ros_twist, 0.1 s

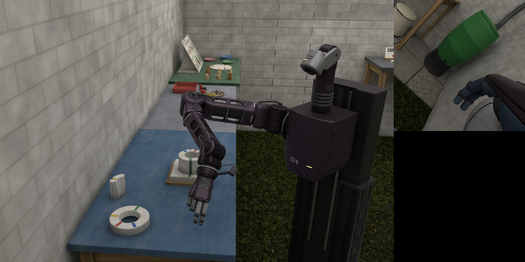R 510 -70 134, 21 -5 -98, 75 65 13, 44, tips 13 11 104, 20 67 105, 5 67 105, -8 34 55, -18 33 50. Base. Camera 1120 655 807, -59 -71 -39, -77 63 0

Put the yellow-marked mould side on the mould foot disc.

twist: {linear: {x: 0.023, y: -0.231, z: -0.002}, angular: {x: 0.05, y: 0.18, z: -1.11}}
gripper: {position: 0.044}
thumb: {thumb_x: 0.000, thumb_y: 0.000, thumb_z: 0.000}
index: {index_x: 0.000, index_y: 0.000, index_z: 0.000}
middle: {middle_x: 0.000, middle_y: 0.000, middle_z: 0.000}
ring: {ring_x: 0.000, ring_y: 0.000, ring_z: 0.000}
little: {little_x: 0.000, little_y: 0.000, little_z: 0.000}
cmd_vel: {linear: {x: 0.000, y: 0.000}, angular: {z: 0.00}}
